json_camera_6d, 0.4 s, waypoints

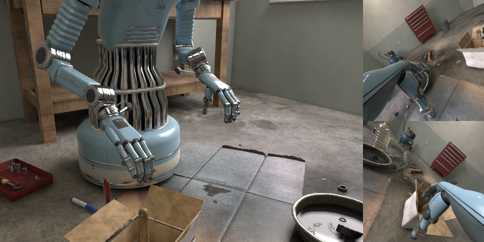R -131 135 874, -1 95 31, 66 24 -72, 105, tips 16 27 127, 25 148 128, 7 148 127, -11 149 123, -27 151 106. L 125 -23 1096, -7 96 27, -60 -26 76, 105, tips 16 -27 127, 25 -148 128, 6 -148 127, -11 -149 123, -28 -151 106. Camera 682, 1 -95 -31
{"right": {"position": [-0.131, 0.135, 0.874], "rotation": [0.756, -0.199, 0.624, 0.655, 0.240, -0.717], "gripper": 0.105, "thumb": [0.016, 0.027, 0.127], "index": [0.025, 0.148, 0.128], "middle": [0.007, 0.148, 0.127], "ring": [-0.011, 0.149, 0.123], "little": [-0.027, 0.151, 0.106]}, "left": {"position": [0.125, -0.023, 1.096], "rotation": [-0.798, 0.106, -0.594, -0.599, -0.257, 0.759], "gripper": 0.105, "thumb": [0.016, -0.027, 0.127], "index": [0.025, -0.148, 0.128], "middle": [0.006, -0.148, 0.127], "ring": [-0.011, -0.149, 0.123], "little": [-0.028, -0.151, 0.106]}}

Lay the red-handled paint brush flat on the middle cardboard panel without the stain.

{"right": {"position": [-0.151, 0.133, 0.879], "rotation": [0.546, -0.265, 0.795, 0.838, 0.160, -0.522], "gripper": 0.071, "thumb": [0.016, 0.043, 0.127], "index": [0.025, 0.129, 0.127], "middle": [0.007, 0.130, 0.127], "ring": [-0.011, 0.130, 0.122], "little": [-0.027, 0.133, 0.107]}, "left": {"position": [0.119, -0.011, 1.098], "rotation": [-0.728, -0.178, -0.662, -0.620, -0.242, 0.746], "gripper": 0.070, "thumb": [0.016, -0.043, 0.127], "index": [0.025, -0.129, 0.127], "middle": [0.006, -0.130, 0.127], "ring": [-0.011, -0.130, 0.122], "little": [-0.028, -0.133, 0.106]}}
